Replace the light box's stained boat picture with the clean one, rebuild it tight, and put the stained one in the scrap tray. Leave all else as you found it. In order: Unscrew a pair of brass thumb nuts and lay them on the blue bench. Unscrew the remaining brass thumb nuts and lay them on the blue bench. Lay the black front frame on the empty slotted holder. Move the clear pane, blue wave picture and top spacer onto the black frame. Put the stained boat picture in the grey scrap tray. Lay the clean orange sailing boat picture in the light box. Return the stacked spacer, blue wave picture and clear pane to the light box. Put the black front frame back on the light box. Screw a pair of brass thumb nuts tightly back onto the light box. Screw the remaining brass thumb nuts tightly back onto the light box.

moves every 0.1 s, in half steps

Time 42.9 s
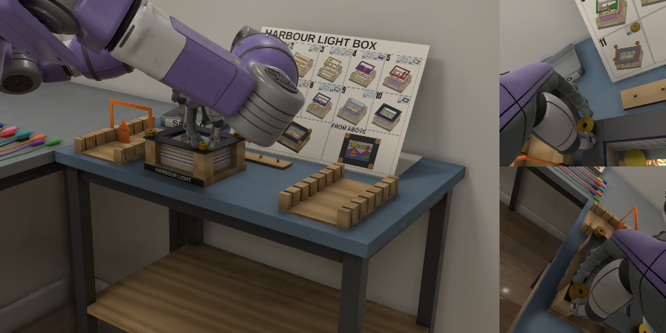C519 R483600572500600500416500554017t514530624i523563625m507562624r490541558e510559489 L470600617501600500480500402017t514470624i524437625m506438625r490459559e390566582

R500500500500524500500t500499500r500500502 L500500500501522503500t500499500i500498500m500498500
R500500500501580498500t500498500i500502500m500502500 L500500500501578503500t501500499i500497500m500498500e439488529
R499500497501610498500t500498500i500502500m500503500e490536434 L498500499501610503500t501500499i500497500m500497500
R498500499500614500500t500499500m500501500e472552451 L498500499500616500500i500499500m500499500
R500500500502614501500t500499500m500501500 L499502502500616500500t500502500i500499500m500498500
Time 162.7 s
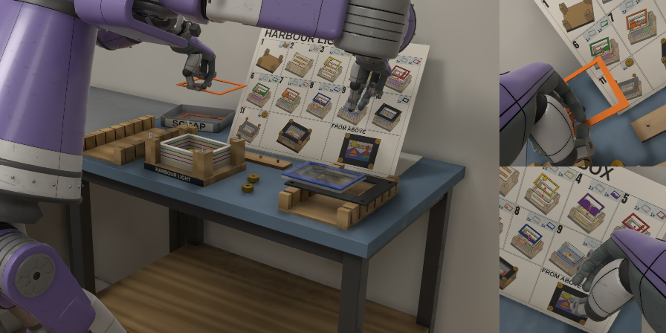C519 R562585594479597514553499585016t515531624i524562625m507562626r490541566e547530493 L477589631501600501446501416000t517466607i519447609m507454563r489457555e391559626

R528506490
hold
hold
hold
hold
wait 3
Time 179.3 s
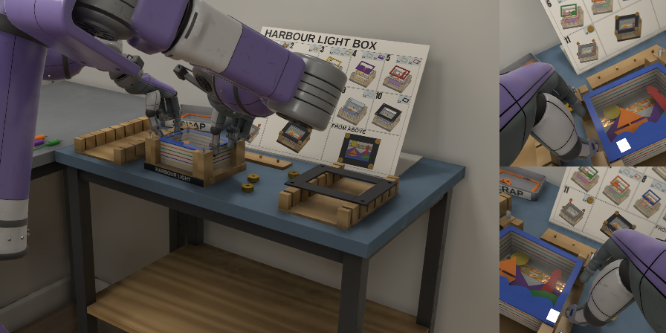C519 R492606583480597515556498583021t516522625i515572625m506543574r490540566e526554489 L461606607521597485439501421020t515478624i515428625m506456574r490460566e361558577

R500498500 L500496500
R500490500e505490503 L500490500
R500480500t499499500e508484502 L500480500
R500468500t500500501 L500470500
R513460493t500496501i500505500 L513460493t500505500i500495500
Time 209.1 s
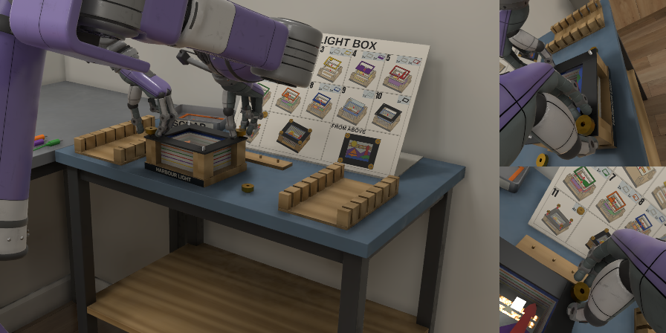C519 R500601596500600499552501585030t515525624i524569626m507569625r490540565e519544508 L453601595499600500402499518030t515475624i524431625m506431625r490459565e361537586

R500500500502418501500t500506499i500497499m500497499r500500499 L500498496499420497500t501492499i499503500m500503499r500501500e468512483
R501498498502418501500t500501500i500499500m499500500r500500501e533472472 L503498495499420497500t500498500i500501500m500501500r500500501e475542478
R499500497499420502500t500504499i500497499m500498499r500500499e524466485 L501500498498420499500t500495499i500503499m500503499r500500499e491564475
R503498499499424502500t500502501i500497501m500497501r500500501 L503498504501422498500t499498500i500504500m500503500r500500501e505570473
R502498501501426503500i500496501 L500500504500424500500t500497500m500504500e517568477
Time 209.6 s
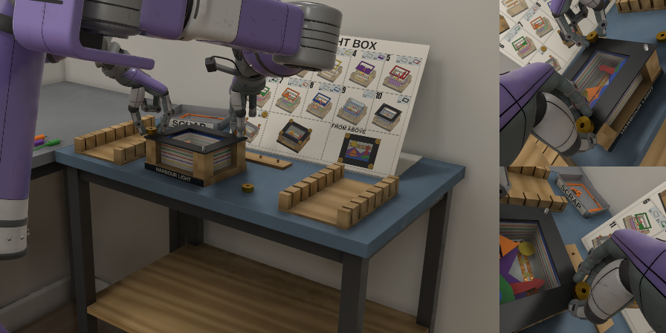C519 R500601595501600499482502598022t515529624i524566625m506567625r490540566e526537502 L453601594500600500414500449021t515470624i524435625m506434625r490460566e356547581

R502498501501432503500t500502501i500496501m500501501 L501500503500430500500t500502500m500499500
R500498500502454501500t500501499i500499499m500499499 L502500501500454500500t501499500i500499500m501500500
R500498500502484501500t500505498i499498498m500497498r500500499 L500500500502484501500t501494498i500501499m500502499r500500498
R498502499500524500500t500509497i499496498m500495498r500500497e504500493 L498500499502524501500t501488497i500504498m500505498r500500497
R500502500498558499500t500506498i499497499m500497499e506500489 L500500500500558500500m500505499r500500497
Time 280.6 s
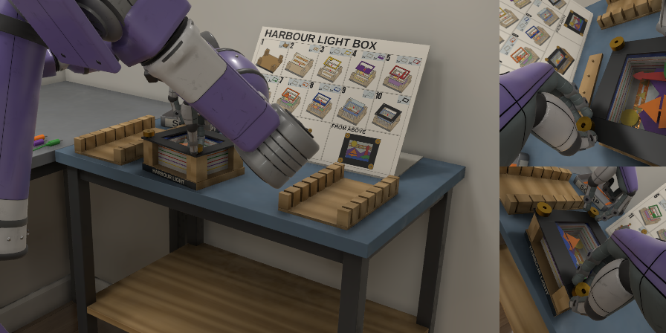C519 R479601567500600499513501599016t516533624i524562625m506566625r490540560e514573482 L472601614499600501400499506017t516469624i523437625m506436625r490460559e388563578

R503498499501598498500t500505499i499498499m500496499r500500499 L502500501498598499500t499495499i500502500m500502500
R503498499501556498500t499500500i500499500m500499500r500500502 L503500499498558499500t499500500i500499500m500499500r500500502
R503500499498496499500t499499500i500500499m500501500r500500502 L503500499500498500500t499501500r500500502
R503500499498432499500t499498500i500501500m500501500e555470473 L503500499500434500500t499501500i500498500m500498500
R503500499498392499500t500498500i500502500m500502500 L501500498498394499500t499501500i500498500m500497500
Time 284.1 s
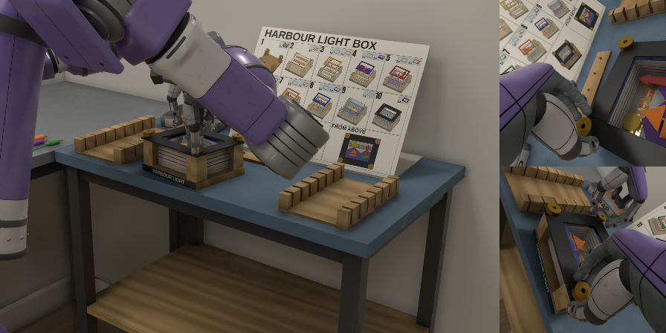C519 R479601567501600499480502598028t516526624i524569625m506569625r490540563e520567480 L472601614499600500403499474029t516476624i524432625m506431625r490460563e385567576

R502498501500384504500t499502500i500498500m500497500 L501500503501382498500t499498500m500502500r500500503
R502498501501384503500t499504500i500496500m500495500 L502502501499382497500t500496500i500503500m500504500
R501498503501388503500t500504500i500496500m500495500 L502500501500388500500i500503501
R499498502501422503500t500504500i500496500m500500499 L500500500500422500500t500497500i500503500m500504500
Ri500496500 Lt500496500i500504500m500504500
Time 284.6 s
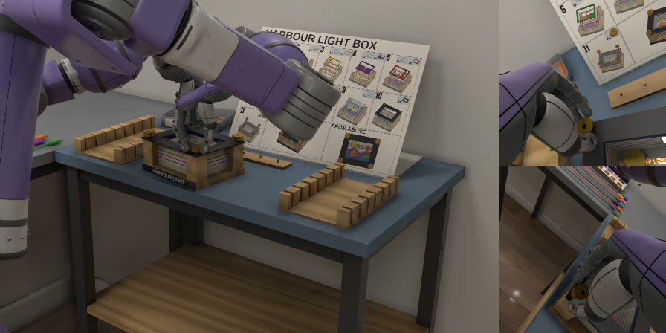C519 R479601567500600499408500540020t516529625i524564625m506565625r490540566e523557491 L472600614501600500466501406021t515471624i524435625m506435625r490460566e396576566

R500500500500530500500t499503499i499500500m500498499r500500499 L498502499501530503500t500499500i500501500m499500500
R497500501498582499500t500507498i499499499m500494499r500500497e508528447 L499502497501584503500t500495499i499502500m500501499r500500499
R498500499500612500500t500509497i499498499e494548438 L498502499499612502500t500491497i499503499m500504498r500500497
R500500500501614498500t501509497m500494498r500500497 L497500501499614502500t500490497i499504498
R500500500501616498500m500493498r500500497 L499500502500616500500i500506498m500506498r500500497
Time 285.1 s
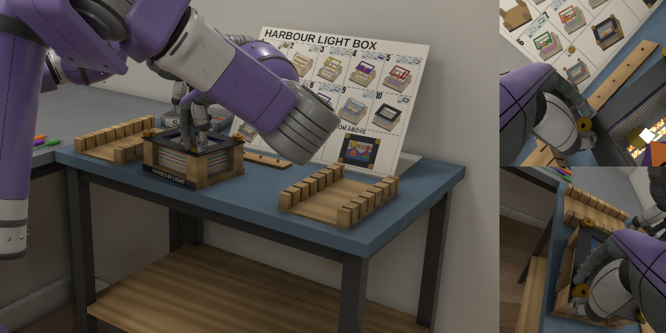C519 R479601567500600499453501588017t515532624i523563625m506565625r490541563e522565481 L472601614499600500415499447017t516469624i523437625m506436625r490460564e385570572

R500500500501616498500i500497499 L499500502500618500500t499491498r500500497
R500500500501620498500t501507498r500500497 L501500503498620499500
R502500501501622498500e424548541 L501500503498622499500t499491498i499504500r500500497
R503500499501596498500t500503500i500499500m500496499r500500499 L502498501498596499500t499496499i499502500m500502500r500500499
R501500498499552497500t499500500i499500500m500501500r500500502 L502498501499552497500t500499500i500501500m500501500r500500502
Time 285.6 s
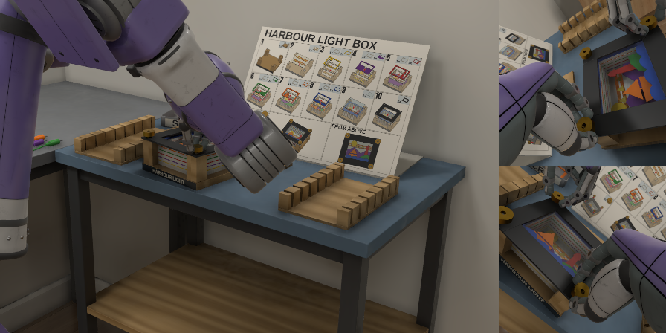C519 R479601568499600500550500587017t516532624i524563625m507565626r490541559e507577486 L472601614500600500410500544017t517470624i524438625m506437625r490460560e396557581

R501500498498488499500t499499500i500501500r500500502 L503500499500488500500t500500499i500499499m500499500
R501500498498426499500t499499500i500502500m500502500e560470468 L503500499500428500500t499500499i500498499m500498499
R502500496498390499500t499498500i500502500m500502500 L501500498500394500500t499501500i500497500m500497500
R501500498500382500500t499497500i500503500m500503500 L499500497499386497500t500502500i500496500m500496500e442548469
R500500500501382503500t500500499i499500500m500501500 L501498498499382497500t500501500i500499500m500499500
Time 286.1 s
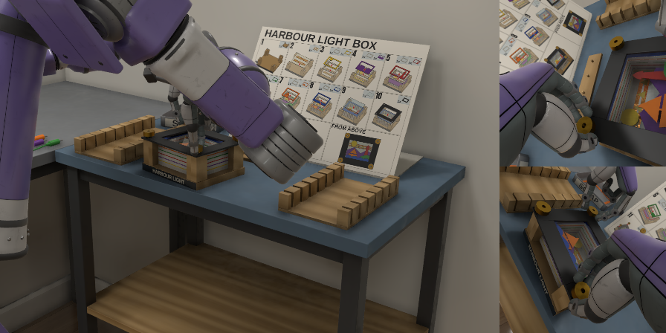C519 R479601567501600499492501600023t515529624i523566625m507569626r490541561e518569481 L472601614499600500401499486023t516472624i524435625m507433625r490460562e385565577

R501500498501388503500t500499500i500499500m500499500r500500501 L503498499499388497500
R502498501501386503500t500503500i500497500m500494499r500500505 L503500499499388497500t499496501i500503501m500504501r500500504
R504498502499386502500t500502501i501496500m500494499 L500500500500388500500
R501496503501394503500m500499500 L500500500500394500500t499496500i500503500m500504500
R499496502501434503500t500499500i500501500m500499499 L500500500500434500500t500498499i499501499m500501499
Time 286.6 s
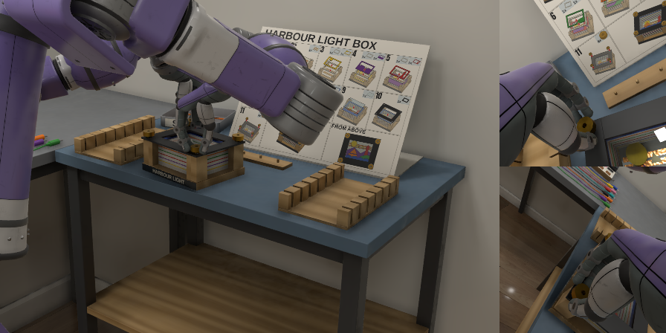C519 R479601567501600499412501547019t516530625i524563625m507565625r490541566e523558489 L472600614501600500459500409020t515471625i524436626m507435626r490460566e393574568

R499498502501484503500t500504499i499500500m499498499r500500499 L500500500499484502500t502493498i499502499m500502499r500500498
R500500500500548500500t500509497i499498499m499495498r500500497 L500500500501548503500t502490497i499503499m499504498r500500497
R498502499498594499500t500508498i500498499m500496499e506534442 L500500500501594503500t501493498i500502500m499503499
R498500499500612500500r500500497e490550442 L498500499500612500500t500492498i500503500m500503499r500500497
R498500499501618498500t501507499i500498500m500495499r500500497 L500500500500618500500t499491498i500504499m500504499r500500497
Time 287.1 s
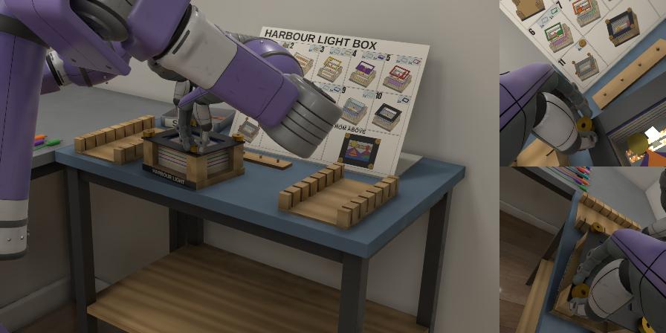C519 R479601567500600499440501580017t515531624i523563624m506565625r490541563e523563482 L472601614499600500424500435018t516469624i524437625m506436625r490460563e386571572

R500500500501616498500t502508498m500494498 L499500502500618500500t499490497i499505498m500505498
R500500500501616498500t502508498i499496500m499492498r500500497 L499500502500616500500r500500497
R502500501501620498500i499496499m499492497r500500497 L501500503498618499500t500489497m500505498
R502500501501614498500t501506498i499496499m499493498e429542544 L502500501498612499500t499491498m500504499
R501500498501584498500t500503499i500499499m500498499r500500501 L503498499498584499500t500496499i500502500m500502500r500500501
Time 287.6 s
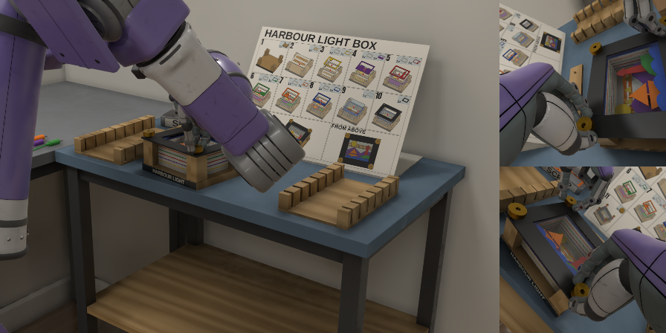C519 R479601568499600499540501592017t517532624i523563625m506565625r490541559e509576485 L472601614500600501406500533017t516469624i523437625m506436625r490460559e392558581

R502500496501540498500t499500500i500501500m501501500r500500502 L503498499500542500500t500501500i500499500m500499500
R502500496498478499500t499499500m501502500 L503500499500480500500i500498500m500498500
R501500498498422499500t499498500i500502500m500502500e561466467 L503500499500422500500t499501500i500498500m500497500
R501500498498390499500t499498500i500502500m500502500 L501500498498392499500t499501500i500497500m500497500e428554469
R501500498500382500500i500501500m500501500 L502498496499386497500t499500500i500499500m500499500e454562458
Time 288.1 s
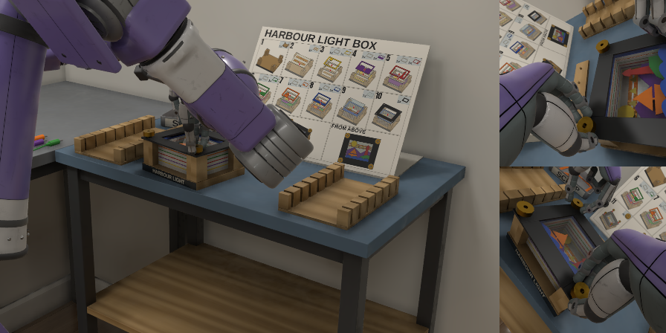C519 R479601567501600499512501599022t516530624i524566625m506568626r490541561e515571482 L472601614499600501400499505022t516471624i524435625m506434625r490460560e387562579

R501500498499382502500t500499500i500501500m500501500 L501500498499386497500t500501500
R502498501501388503500t500499500i500500499 L501498498499388497500i500501500
R501498503501388503500t499503500i500495500m500494499r500500506 L500500500498388499500t499499500i500503501m500504501r500500506
R502498501501384503500i500496500 L502500501500384500500t499500500
R501496503500398504500m500494500 L502500501500398500500i500501500m500505500
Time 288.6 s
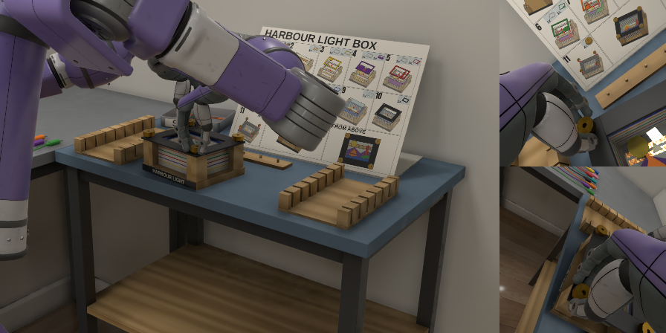C519 R479601567502600499420502560019t516531624i524563625m507565625r490540565e524559486 L472601614500600500445500416021t515472625i524436626m506436626r490460565e390574569

R499496502501438503500t500501500i500501500m500499500r500500501 L501500498500438500500t500496499m500500499r500500501
R499498502502492501500t500506498i500499499m500498498r500500498 L499502497501492503500t501491498i500502499m500502498r500500497
R500500500500554500500t499510497i499498499m500497498r500500497 L499502497500554504500t501490498
R498500499500596500500t499505499i500499500m500499499r500500497e501536442 L498502499501596503500m500504498r500500497
R498500499500614500500t500504499m499498499r500500497e487552443 L500500500500614500500t500491498i499504499m500506498r500500497
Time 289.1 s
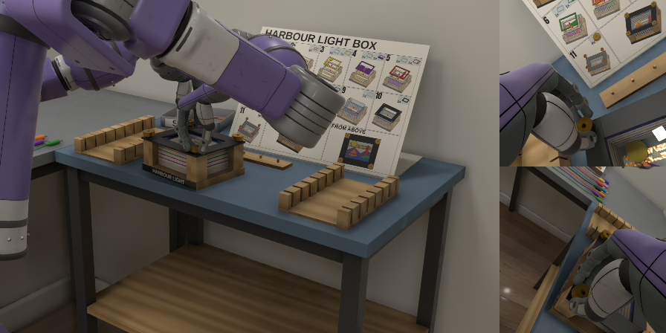C519 R479601567501600499427501568017t515532624i523562625m507565625r490541564e524560485 L472601614499600501437500422017t516469624i524437625m506436625r490460563e389573569

R499500502500616500500t501505499i500499500m499496499r500500497 L499502502499616502500r500500497
R501500503501616498500t502506498r500500497 L499502502499618502500r500500497
R502500501501616498500t502507498i499497499m500494498r500500497 L499500502498618499500t499491497m500505498r500500497
R502500501501620498500t501508498m500493498 L501502503498618499500
R502500501501616498500t500505498m500495498e428540546 L502502501498614499500t499493498i500503499m500504499
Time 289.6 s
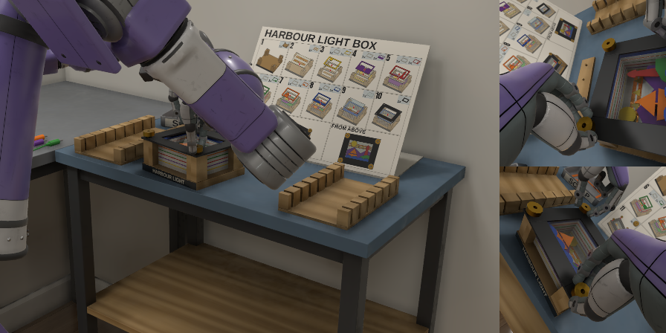C519 R479601568500600499524501597017t517533624i523563625m506565625r490541559e512574483 L472601614499600501401499517017t517469624i523437625m506437625r490460559e389561580

R503498499501578498500t500502500i500499500m500498500r500500501 L503500499498578499500t499497500i500501500m500501500r500500501
R504498497499536497500t499499500i500501500m500501500 L503500499498538499500t500501500i500499500m500499500
R502500496498512499500t499499500m500502500 L503500499500514500500t500501500i500498500m500498500
Rt499498500i500502500m500502500 Lt499501500i500498500m500497500
Rm500502500 Lt499501500i500498500
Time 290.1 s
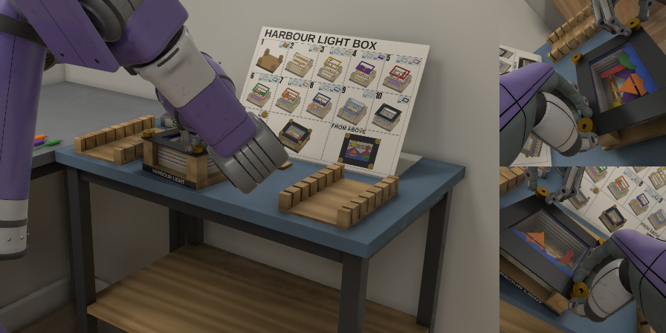C519 R479600567500600500558500582021t516531624i524566625m506568626r490541560e505577488 L472601614500600500414500552021t517472624i524436625m506435625r490460559e398556582

hold
R500500500500490500500t500498500i500501500m500502500 L500500500500492500500t499501500i500498500m500499500
R500500500500450500500t500497500i500502500 L500500500500450500500t499502499i500498500m500498500
R500500500500406500500t500498500e572460459 L500500500500406500500t499502499i500498500e427550475
R500500500500386500500t500497500r500500502 L499500497498388499500t500502500r500500501
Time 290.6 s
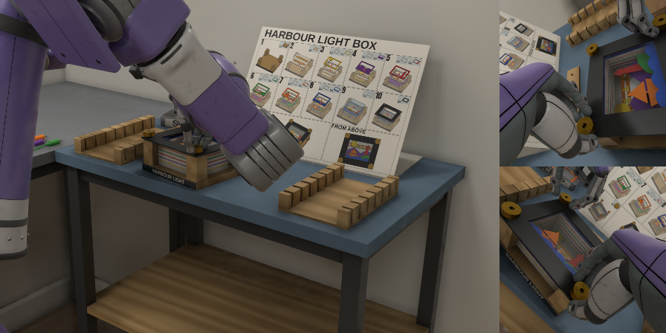C519 R479601567501600499526501596026t516528624i524568625m506570626r490541560e513573483 L472601614499600501402499519026t516474624i524433625m506432625r490460559e390561579

R500498500499382502500t499499500i500499500m500497500r500500504 L499498497499386497500t499501500i500499500r500500507
R500500500501384503500r500500505 L501500498499386497500t499496500i500501500m500502500r500500506
R500498500500388504500m500498500r500500504 L503500499499388497500t499499500i500500501m500501500
R502498501500390504500t500504500i500495500m500494500e527442539 L502500501500388500500t499496500i500504500m500504500
R501498503501392503500i500495500m500499500 L501500503500390500500t500497500i500504500m500504500r500500501
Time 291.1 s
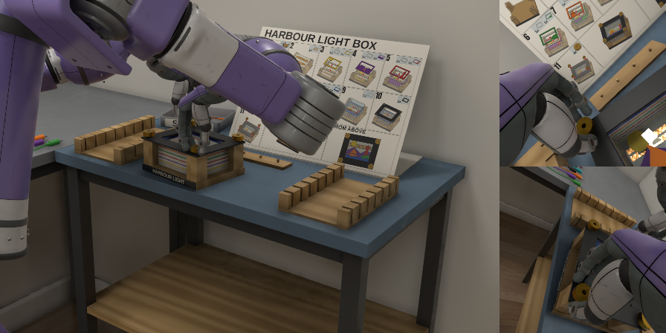C519 R479601567501600498430502571024t515527624i524566625m506567626r490541566e525559484 L472601614500600500433500426024t515473624i524433626m506433625r490460565e387572571

R501496503501410503500t500504500i500495500 L500500500500410500500i500506500m500504500
R499496502501448503500t500499500i500499500m500498499 L500500500500450500500t500501500i500499500m500499500
R499498502502506501500t500503499i500499499m500495499r500500499 L500500500501504503500t500497499i500501499m500501499r500500499
R500502500500566500500t500508498i499497499m500493498r500500497 L498500499501564503500t501492498i499502498m500504498r500500497
R498502499498600499500t500506498i499498499m500496499e494550438 L498500499499602502500t501489497i499505498m500506498
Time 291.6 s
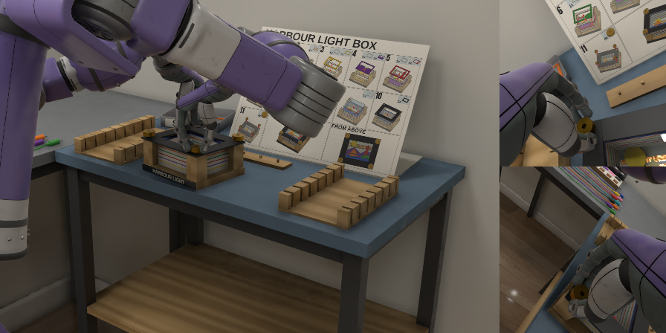C519 R479601568500600499416501555018t515530624i524562625m507564625r490541565e525556488 L472601614500600500451500413019t516470624i524437625m506436625r490460565e391574569

R498500499500614500500t500504499r500500497e469576443 L498500499500616500500r500500497
R500500500501620498500t501504499m499495498r500500497 L500500500500618500500r500500497
R503500499501618498500t501506499i500498500 L499500502500616500500t499492498
R503500499501618498500t502507498i500497499m499493497r500500497 L499500502498618499500r500500497
R503500499501618498500t501507498i500496499m500492497r500500497 L501500503498616499500i500504500r500500497
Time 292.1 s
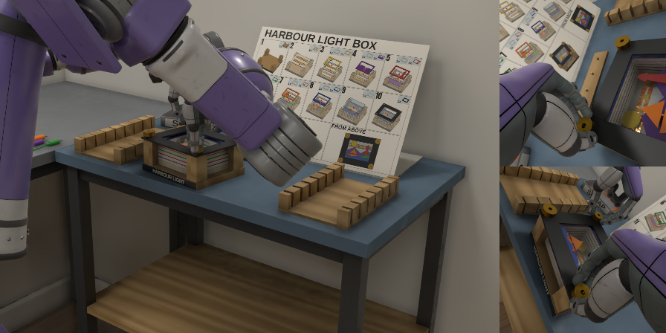C519 R479601568500600499505501600017t516532624i524562625m506565626r490541560e515573481 L472601614499600501400499499017t516469624i523437624m506437624r490460561e386563579

R503500499501610498500t500504499i499496499m500494498r500500498e429538544 L502500501498608499500t499494499i500503500m500503499r500500498
R501500498501572498500t499501500i500499500m500498500r500500501 L503498499498572499500t500498500i500501500m500501500r500500501
R502500496499524497500t499499500i500501500m500501500r500500502 L503500499500524500500t500499500i500500499m500499500r500500502
R502500496498460499500t499498500i500502500m500502500 L501500498500460500500t500500499i500498499
R502500496498410499500t499497500i499502500m500502500 L500500500500410500500t499501499i500497500m500498500
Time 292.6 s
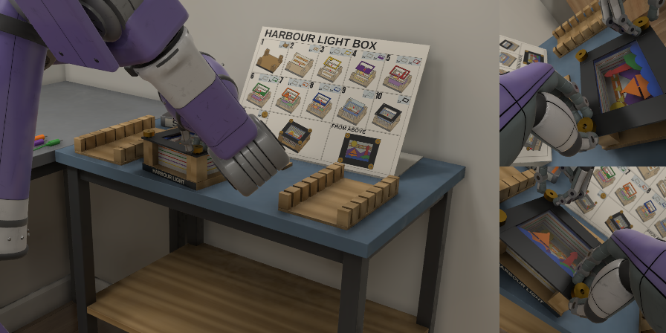C519 R479601568500600499545501589020t516531624i524564625m506566626r490541560e507577485 L472601614499600500407499538019t517471624i524437624m506436625r490460561e394557581

R501500498500386500500t499497500i499502500m500503500e580448461 L501500498501388498500t499501499i500497500m500497500e436560464
R501500498500380500500t500499500m500501500 L501498498499384497500t499500500i500499500m500499500e464562453
R501500498499380502500 L501500498499382497500t500499500i500501500
R502498501501384503500t500500501i501498500m500497500r500500506 L503500499499384497500t499501501i500498501m500500501r500500505
R502498501501384503500t499503501i501495500m500494500 L503500499499384497500t499498501i500501501m500504501
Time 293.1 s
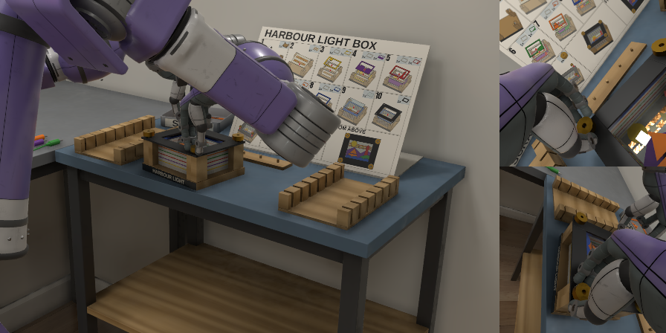C519 R479601567501600499445502584023t516528624i523566625m506568626r490541561e523563482 L472601614500600500420500440022t516471624i524435624m506434625r490460562e386571571

R504498502501384503500m500494499r500500505 L500500500500384500500t499497501i500502501
R501498503500412504500t500502500i500500499m500498499r500500501 L500500500500412500500i500504500m500504500
R499498502501454503500t501505498i499499499m500497498r500500498 L501502498499454502500t500498499i500499500m500501499
R500498500500518500500t500509497i499498499m500497498r500500497 L500502500499516502500t501494498i500501499m500504498r500500499
R500500500499574497500t499506498i500499500m500498499r500500497 L501502498501574503500t501491497i499502499m500505497r500500497
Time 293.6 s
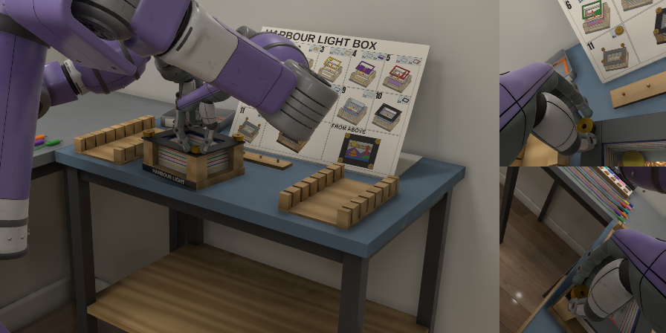C519 R479601567500600499410500543018t516530624i523562625m506564625r490541564e523558490 L472601614501600500463500407019t515470624i524436625m506436625r490460565e395576566

R498500499501608498500t499503499m500499500r500500497e497544437 L498500499501608503500t501493499i500502500m500504499
R497500501500614500500t500503499m500497499r500500497e477558449 L498500499499614502500t499493498i500501500m500504499r500500497
R500500500500616500500t501505499i499498500r500500497 L500500500500618500500t499492498i500503499m500505498r500500497
R502500501501618498500t501506498i499498499m499495498r500500497 L500500500498620499500t499491498m500506498
R502500501501618498500t501507498i499497499m499494498 L499500502498618499500t499491497m500506498r500500497
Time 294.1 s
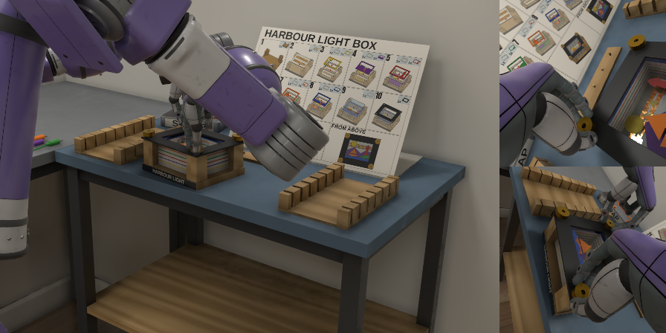C519 R479601567500600499489501599017t515532624i523562625m507566626r490541560e517570480 L472601614499600501402499483017t516469624i524437625m506437625r490459561e385566576

R502500501501622498500r500501497e426548538 L501500503500620500500
R503500499501602498500t500503500i500498500m500496499r500500499 L502500501500602500500t499495499i500502500m500503499r500500499
R504498497501560498500t499500500i500499500m501500500r500500501 L503498499498560499500t499500500i500501500m500501500r500500501
R504500497498502499500t499499500i500501500m500501500e504496505 L503500499498502499500t499501500i500499500m500499500r500500502
R501502498498438499500t499498500i500502500m500502500e554474474 L501500498500438500500t499502500i500498500m500498500
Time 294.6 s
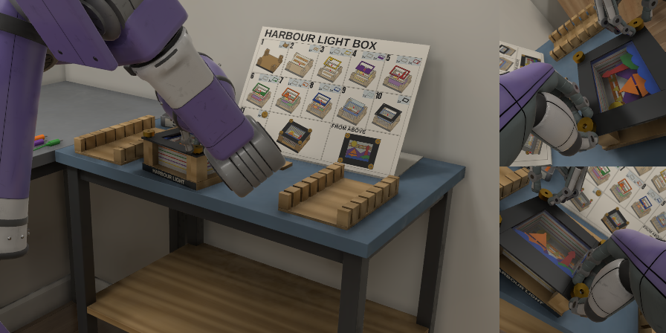C519 R479600568500600500553500585019t516531624i524564625m507567626r490541559e505578487 L472601614500600500411500546019t517471624i524437625m506437625r490459560e396557581

R501502498498394499500t499497500i500502500m500503500 L501500498500396500500t499502500i500497500m500497500
R501500498500378500500t500497500i500502500m500504500 L499498497499382497500t500502500i500496500m500496500e435552468
R501498498499382502500t500499500i499500500m500500499 L501498498499386497500t500501500i500499500m500498500
R503498499499380502500m500499500r500500502 L501500498499382497500r500500501
R502498501500382504500t500503501i500496500m500495500r500499507 L503500499499384497500t499495500i500502501m500505500r500500505
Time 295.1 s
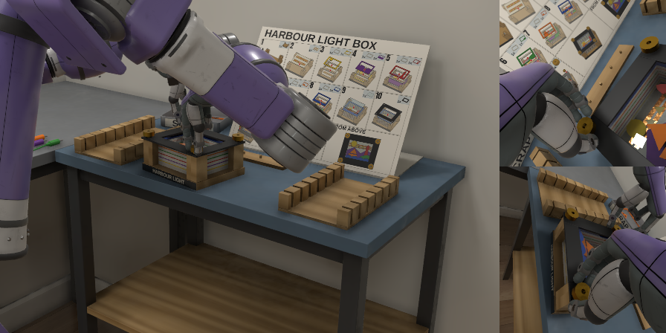C519 R479601567502600498457502590024t515528624i523566625m506569625r490541560e522565481 L472601614500600500413500451025t516473624i524434625m506432625r490459561e384569574

R501498503500382504500t500504500i501495500m500495500 L502500501498382499500i500503501
R501496503502392505500t500499500i501500500m500499500 L502500501500392500500i500504500m500505500
R499496502503428504500t500503499i500500499m500499499r500501500 L500500500500428500500t500498499i499501499m500501499
R499498502501476503500t500507498i499498499m500497498r500500497 L501502498501476503500t502493498i499501499m500502498r500500499
R500500500498542499500t500511497i499496499m500496498 L500502500501540503500t502489497i499503499m500504498r500500497
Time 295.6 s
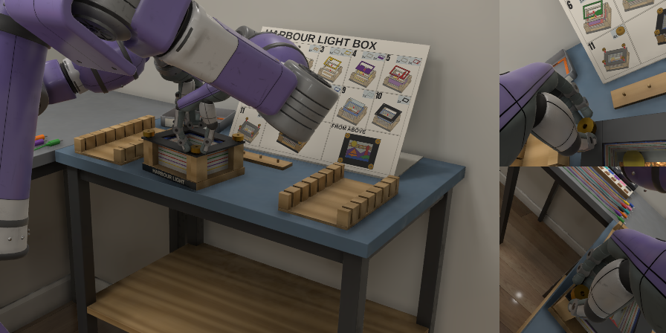C519 R479601567500600500408500538019t516530624i524563625m506565625r490540565e522558491 L472601614501600500468501405019t515470624i523436625m507436625r490459566e395575567

R500500500498592499500t500510497r500500497e509526444 L500502500501590503500t502493498i500502499m500503498
R497500501501614498500t501510497i500496499m499496499r500500497e492550439 L498500499499614502500t501493498i500502499m500504499r500500497
R497500501503616499500m499495499r500500497 L500500500499618502500t499491498i500503500r500500497
R500500500503614499500r500500497 L500500500498616499500i499504499m499505498
R502500501500618500500i499496499m500494498r500500497 L499500502498618499500r500500497
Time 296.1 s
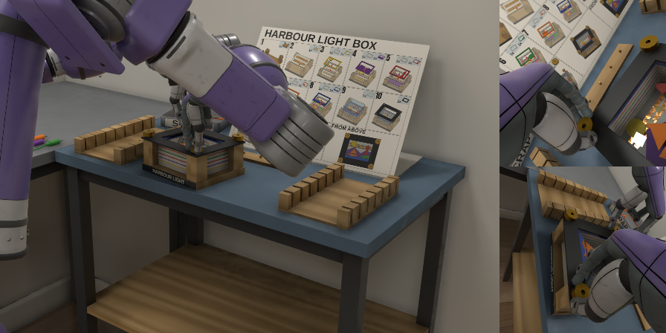C519 R479601567500600499477501597016t515532623i524562625m506565625r490540560e519569480 L472601614499600501404499470017t516469624i524437625m506436625r490459561e384566576

R502500501500618500500t502508498 L501500503498616499500t499490497i499504499m500505498
R502500501501616498500t501507498m500494498r500501498e426544542 L502500501500616500500t499491497i500504499m500505499r500500498
R503498499499588497500t500503499i500498499m500497499r500501500 L503500499499588497500t499496499i500502500m500502500r500499500
R501498498499546497500t499500500i501500500m500501500r500500501 L503500499498548499500t499500500i500499500m499500500r500500501
R502500496499518497500t499499500i500501500 Lt500501500m500498500r500500502
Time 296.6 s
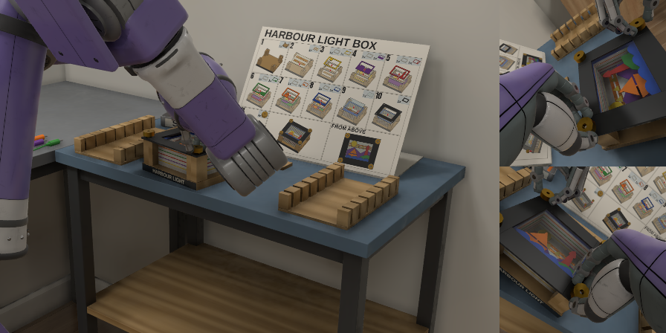C519 R479600568500600500556500583018t516532624i524563625m506566625r490541558e504578487 L472601614500600500413500550018t517470624i524437625m506437625r490459559e397556582

Rt499498500i500502500m500502500 L503500499500506500500t499501500i500498500m500497500
L503500499500502500500t499501500i500498500m500497500
Rt500499500 Li500499500m500499500
R500500500500498500500 L500500500500498500500m500501500
R500500500499466502500t500498500i499502500m500501500 L500500500500466500500t499502500i500498500m500498500
